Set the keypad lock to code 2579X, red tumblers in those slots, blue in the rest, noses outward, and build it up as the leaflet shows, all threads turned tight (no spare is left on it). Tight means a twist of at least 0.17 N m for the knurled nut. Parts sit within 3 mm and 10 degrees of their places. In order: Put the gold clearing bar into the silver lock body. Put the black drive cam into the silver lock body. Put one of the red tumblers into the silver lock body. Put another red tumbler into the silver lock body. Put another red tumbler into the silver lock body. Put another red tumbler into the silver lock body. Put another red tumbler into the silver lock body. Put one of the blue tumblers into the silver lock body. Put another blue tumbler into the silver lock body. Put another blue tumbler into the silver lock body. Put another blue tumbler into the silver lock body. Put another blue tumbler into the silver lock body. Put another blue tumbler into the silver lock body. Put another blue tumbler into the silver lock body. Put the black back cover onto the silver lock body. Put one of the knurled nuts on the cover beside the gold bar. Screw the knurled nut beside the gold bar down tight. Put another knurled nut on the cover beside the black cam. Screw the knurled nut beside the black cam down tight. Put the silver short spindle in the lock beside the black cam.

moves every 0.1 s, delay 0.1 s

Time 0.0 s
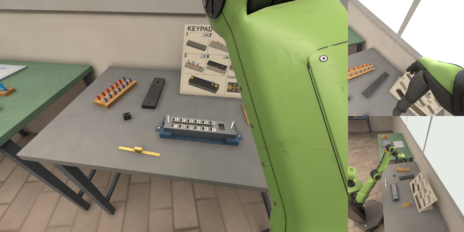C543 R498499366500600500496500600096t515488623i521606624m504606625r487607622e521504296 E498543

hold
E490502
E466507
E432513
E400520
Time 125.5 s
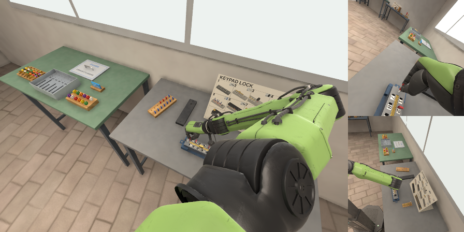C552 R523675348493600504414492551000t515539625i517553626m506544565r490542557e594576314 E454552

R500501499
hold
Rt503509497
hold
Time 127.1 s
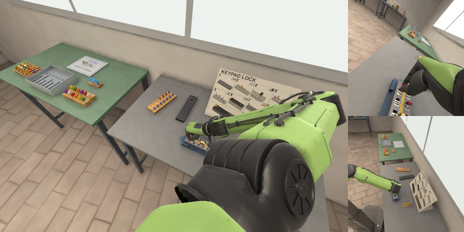C552 R523675347493600505415491552000t516539625i517553626m506544565r490542557e595578312 E454552

hold
hold
R500502499
R500504499
R500504500
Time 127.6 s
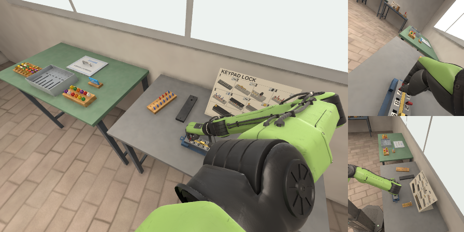C552 R523676347492600505415491552000t516539625i517553626m506544565r490542557e595578312 E454552

Rt501509498
hold
hold
hold
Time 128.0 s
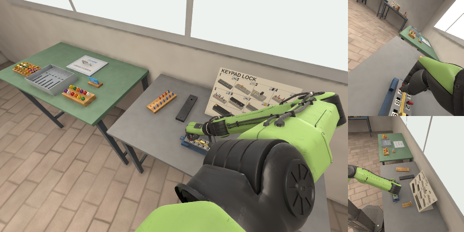C552 R523676347492600505415491552000t515539625i517553626m506544565r490542557e595578312 E454552

hold
R500504500e500504501
R500509500e500508501
R500510500e500510501
Re500505500
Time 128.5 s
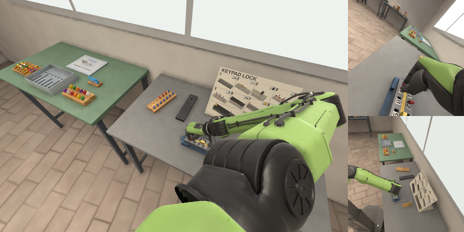C552 R523676347493600505415491552000t515539625i517553626m506544565r490542557e595578312 E454552

hold
hold
hold
Rt501507498i501493498
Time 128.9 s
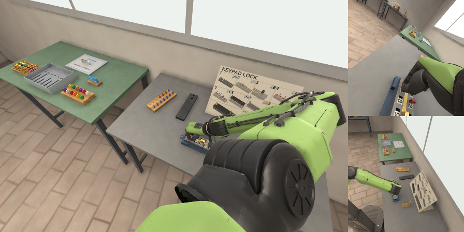C552 R523676347493600505415491552000t515539625i517553626m506544565r490542557e595578312 E454552

Rt500502499i500498499
Rt500499500i500501500
Rt500498500i500502500
Rt500497500i499506501
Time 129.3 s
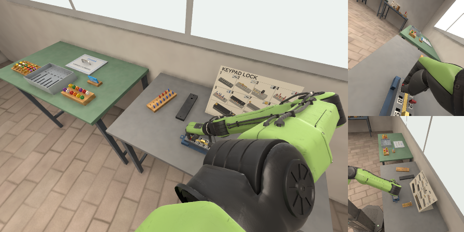C552 R523676348492600505415491552000t515537625i517553626m506544565r490542557e595578312 E454552

Rt501496500i499509502
Rt500495499i498512500m500499504r500499504
Rt500495499i499509500m500500506r500499505
Ri500501498m500500503r500498506
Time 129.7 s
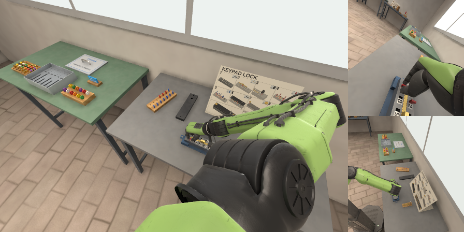C552 R523675348492600505415491552001t515535625i516558627m506544565r490542557e595578312 E454552

Rt500499500i500498499m500500502r500499505
Rt500501500m500500502
Rt500502500i500499500r500500502
Rm500500502
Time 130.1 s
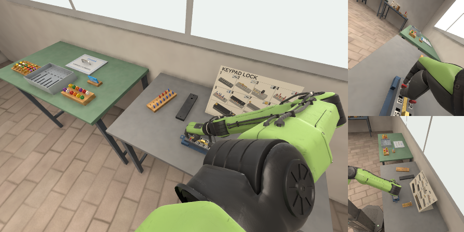C552 R523676348492600505415491552006t515532624i515561626m506544571r490540565e595578312 E454552

Rt500502500m500500502
Rm500500502
hold
R499495499m500500501e500495500
R499487499e500487501
R500480500e499479502
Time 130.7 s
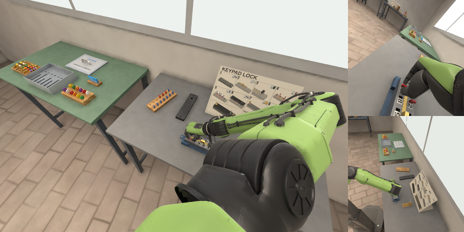C552 R523676347492600505415491552003t515534624i516560626m506544574r490540566e595578312 E454552

R501478500e500477501
R501481499e500481499
R500488499e500489499
R500496500
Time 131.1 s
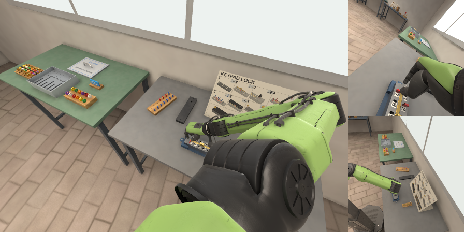C552 R523675348493600505415491552003t515534624i516560626m506544574r490540566e595577312 E454552

hold
hold
hold
hold
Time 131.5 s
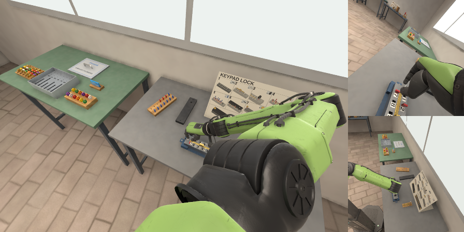C552 R523676347492600505415491552003t515534624i516560626m506544574r490540566e595578312 E454552

B503500505
B511500518
B521501536
B531501553
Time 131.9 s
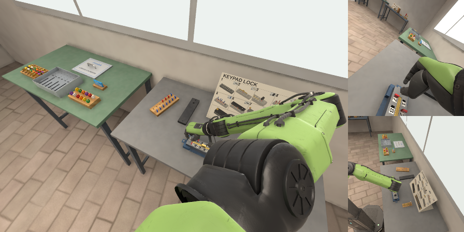C552 R522675348492600506415490552003t515534624i516560626m506544574r490540566e596578311 E454552

R495501503 B538502564
R496500501 B541503569
B540503569
B536502560
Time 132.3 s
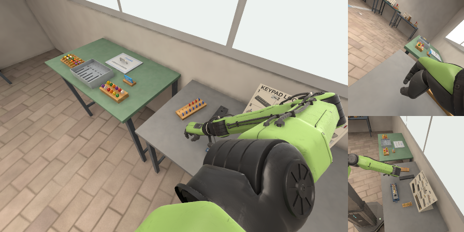C552 R523676347492600505415491552003t515534624i516560626m506544574r490540566e599578307 E454552

R501499498 B530502548
B521501535
B510500517
R503500498
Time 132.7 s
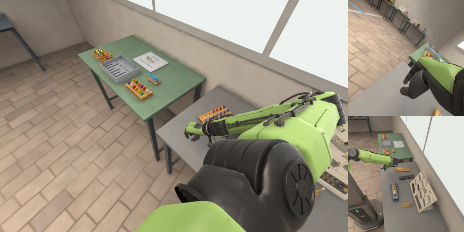C552 R523675347493600505415491552003t515534624i516560626m506544574r490540566e596578311 E454552

hold
hold
hold
hold
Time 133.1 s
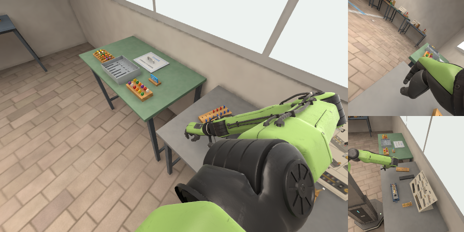C552 R523676348492600506415491552003t515534624i516560626m506544574r490540566e594578312 E454552

hold
hold
hold
R503500509502503500500t500499500
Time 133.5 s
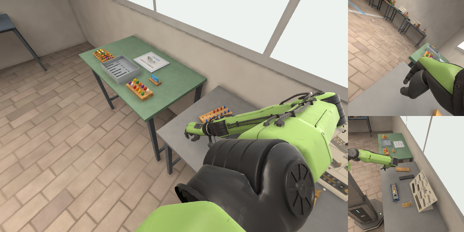C552 R523676347493600505415491552003t515534624i516560626m506544574r490540566e595578312 E454552

R505501522503507499500
R510500535505511498500
R513499543506514498500
R517499546507516498500
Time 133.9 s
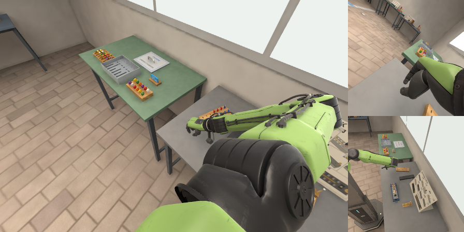C552 R526676358495599511421489561004t515533624i516560626m506544574r490540566e595580312 E454552

R518498545507517499500
R518497543507517499500
R518496541506517499500
R519496539506517500500
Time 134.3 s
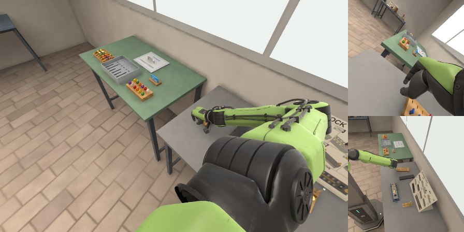C552 R534674377500598521438484577004t515533624i516560626m506544574r490540566e593585311 E454552

R520496537506518500500
R521496535505518500500
R521496532505517501500
R521496530504517501500
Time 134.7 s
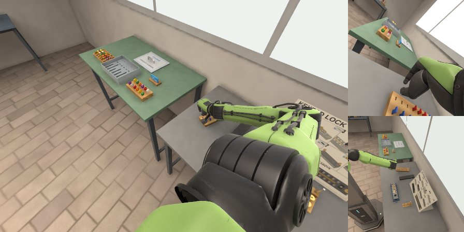C552 R543673393506596527460477589004t515533624i516560626m506544574r490540566e590590311 E454552

R522496529504518501500
R522496527504518502500
R521497524503518502500
R521497522503518502500
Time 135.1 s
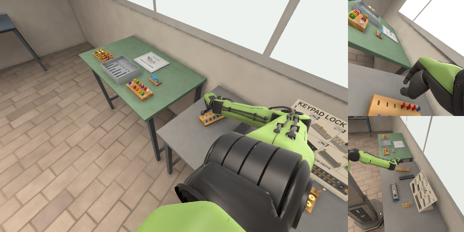C552 R553671404511595530484472595004t515533624i516560626m506544574r490540566e587596312 E454552

R521498520503518503500
R520499517502517503500
R519500515502517503500
R518500513501518503500
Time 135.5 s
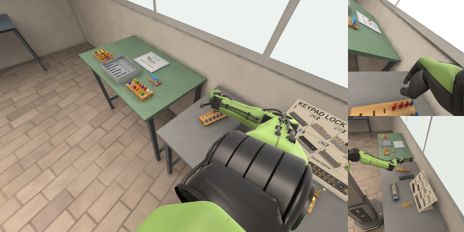C552 R562671412514594529510469595004t515533624i516560626m506544574r490540566e582601313 E454552

R518501510501518503500
R516502507501517504500
R515503505500517504500
R513504503500518504500
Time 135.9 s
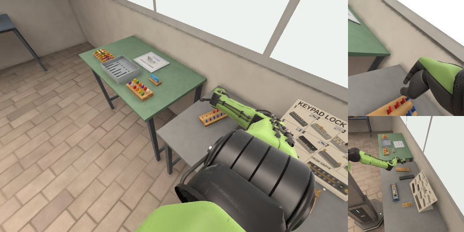C552 R569673415516595526536470588004t515533624i516560626m506544574r490540566e575605315 E454552

R511505502499518504500
R509507500499517504500
R507508498498517505500
R504509495498517505500
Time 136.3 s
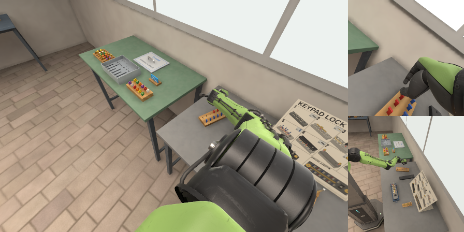C552 R573676416516597520559474577004t515533624i516560626m506544574r490540566e568608319 E454552

R502509494498517505500
R499510493497517505500
R496510492496517505500
R492511490495517505500
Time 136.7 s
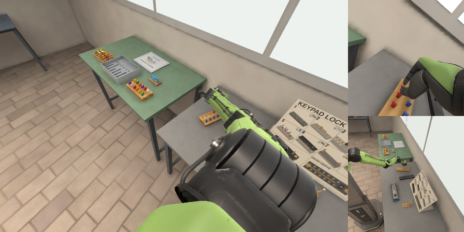C552 R573680413512598513578483560004t515533624i516560626m506544574r490540566e559610322 E454552

R490510489495516505500
R490508490496513504500
R491505492497509503500
R495503495
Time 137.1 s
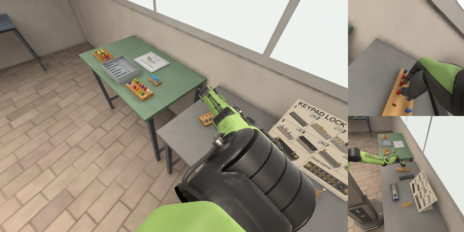C552 R569684409507600505590492543004t515533624i516560626m506544574r490540566e551610326 E454552

hold
hold
hold
R500502500
R500507500e499508501
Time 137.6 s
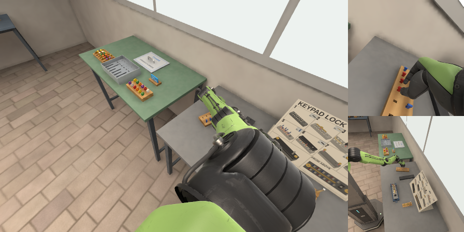C552 R568685408506600504591493542004t515533624i516560626m506544574r490540566e549610327 E454552

R499513500500501500500e499514501
R500514501e500516501
R500508501e500509501
hold
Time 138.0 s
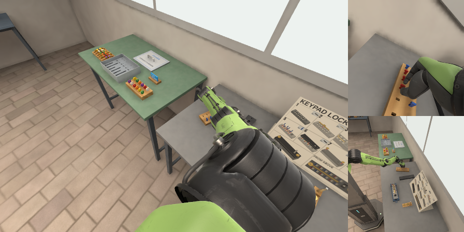C552 R568685408506600503591493541004t515533624i516560626m506544574r490540566e549610327 E454552

hold
hold
hold
Rt500501500i500498500
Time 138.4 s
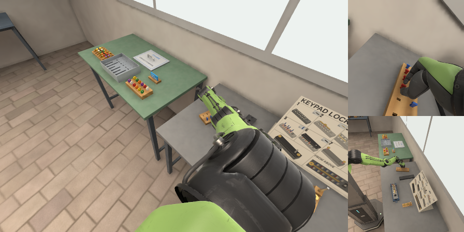C552 R568684408506600504591493541004t515533624i516560626m506544574r490540566e549610327 E454552

Rt500505500i501495500
Ri501494500
Rt500504500i501494500
Rt500504500i500495499
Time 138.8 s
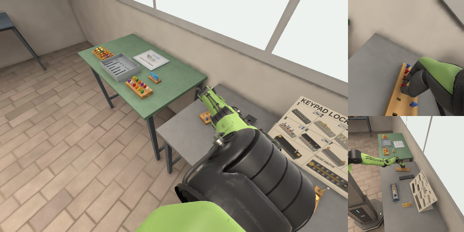C552 R568685408506600503591493541000t515537624i516555626m506544574r490540566e549610327 E454552

Rt500501500i500497499
Rt501504498i501495498m500500499r500500499
Rt501507497i501492497m500500497r500500497
hold
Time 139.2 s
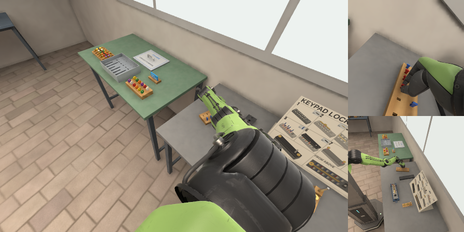C552 R568685408506600503591493541000t515538624i517553625m506544574r490540565e549610327 E454552

Rm500500497r500500497
Rm500500497r500500497
Rm500500497
Rm500500497r500500497
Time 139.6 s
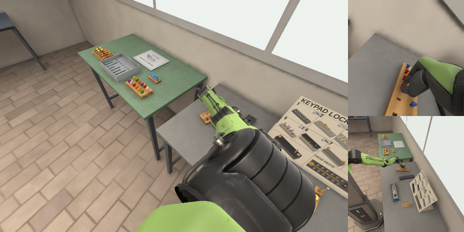C552 R568685408506600503591493541000t515538624i516553625m506544569r490540561e549610327 E454552

hold
R500496500m500500497r500501498e500497500
R500489500e500489500
R500481500e500482500
R500477499m500501499r500501499e500478500
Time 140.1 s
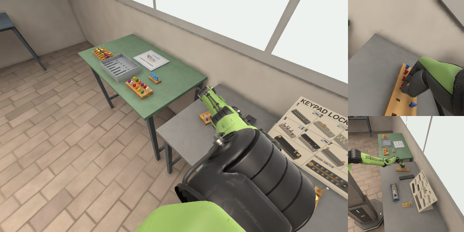C552 R568684408506600503591493541000t515538624i516553625m506544566r490541558e549609327 E454552

R500479499e500479500
R500486499e500486500
hold
hold
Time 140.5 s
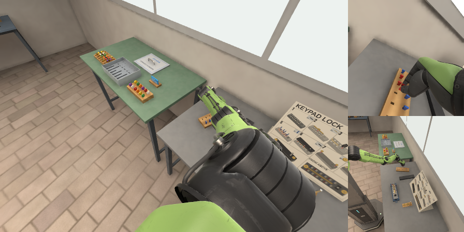C552 R569684408506600504591493541000t515538624i516553625m506545565r490542557e549610327 E454552

hold
hold
hold
R504496503501496499500
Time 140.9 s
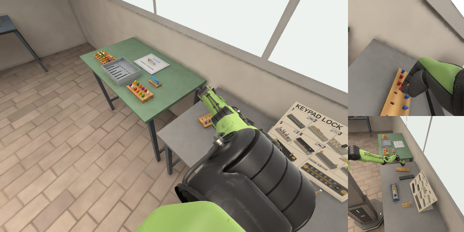C552 R568685408506600503591493541000t515538624i516553625m506545565r490542557e549610327 E454552

R508493507503492497500
R513489510505488496500
R514486513506486495500
R512484513505484494500
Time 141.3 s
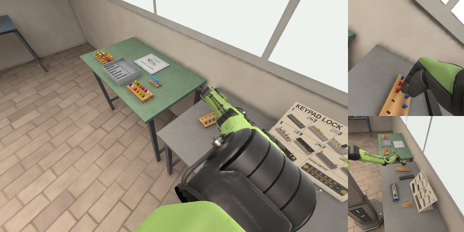C552 R572682411510599508586488549000t515538624i516553625m506545565r490542557e554610325 E454552

R508484511505483494500
R504484510505482494500
R501485508504482494500
R497486506503482494500
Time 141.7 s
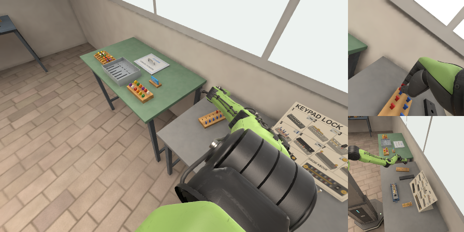C552 R576674417515597520567475570000t515538624i516553625m506545565r490542557e564608321 E454552

R495487505503483494500
R492488503502483495500
R489489501502482495500
R486490499501482495500
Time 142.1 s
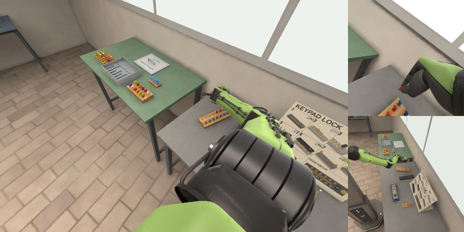C552 R573669419517595527545468583000t515538624i516553625m506545565r490542557e572605318 E454552

R484492497500482495500
R483493495500482495500
R481495492500482496500
R479497490499482496500
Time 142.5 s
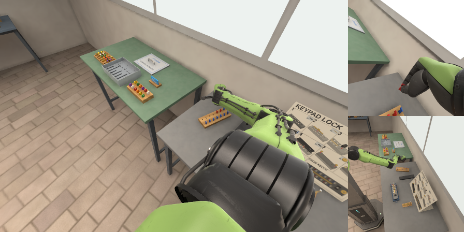C552 R566665418517593532519465592000t515538624i516553625m506545565r490542557e579600316 E454552

R478498487499482496500
R477499485498481497500
R476501482498481497500
R476502479497482497500
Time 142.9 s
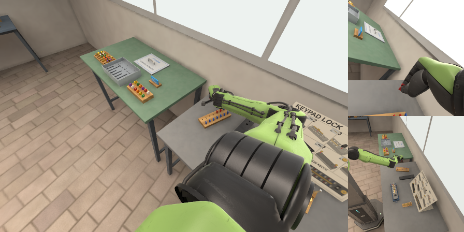C552 R557665412512593534492467594000t515538624i516553625m506545565r490542557e584595315 E454552

R476502477497482497500
R476504475496482498500
R476505472496482498500
R476505469495482498500
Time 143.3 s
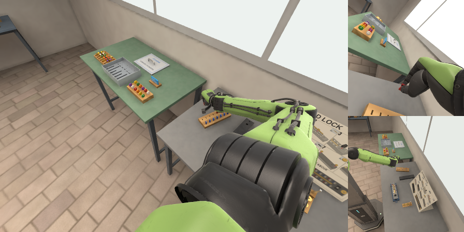C552 R546666402508594532466472590000t515538624i516553625m506545565r490542557e588589314 E454552

R476505467495482499500
R477506465494482499500
R478506462494482499500
R479506460493482499500
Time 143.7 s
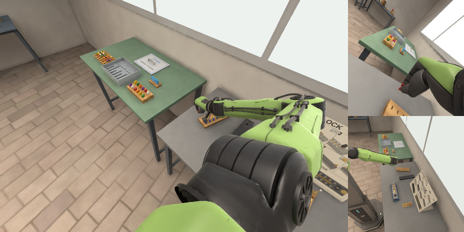C552 R536669388502596527443480580000t515538624i516553625m506545565r490542557e591584315 E454552

R480505458493482500500
R481505456492483500500
R482505454492483501500
R483504452491483501500
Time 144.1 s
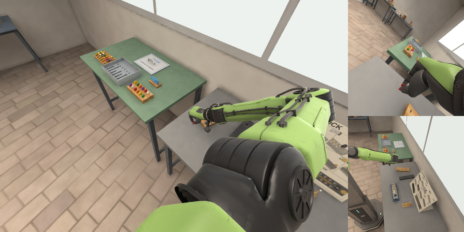C552 R528671370498599516424487564000t515538624i516553625m506545565r490542557e592578316 E454552

R485502452491484501500
R488501460493487501500
R492500471495491501500t500507498i501494498r500501500
R497500484497495501500
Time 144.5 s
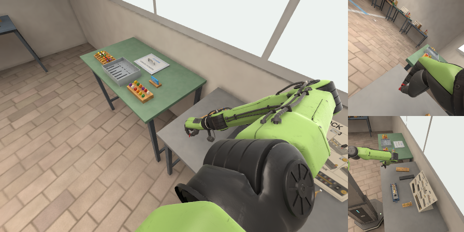C552 R522672351494600505413492548000t515538624i516553625m506545565r490542557e592573318 E454552

hold
R500500500499500500500
hold
hold
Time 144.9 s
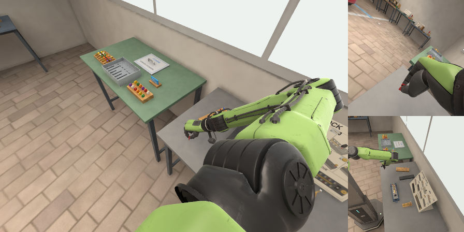C552 R522673348493600503411493546000t515538624i516553625m506545565r490543557e592572318 E454552

B499500499
B494500491
B484500476
B472501458
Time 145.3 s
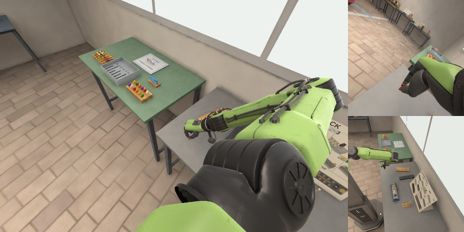C552 R522673348494600502411493546000t515538624i516553625m506545565r490543557e592572318 E454552

R504499497 B462502442
R505499496 B454503432
B451503428
B451504428
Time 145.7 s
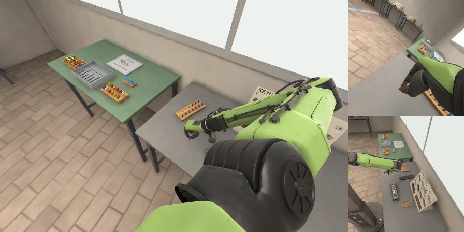C552 R522673348494600502411493546000t515538624i516553625m506545565r490543557e587572322 E454552

B454503432
B459503442
B468502455
B479501470
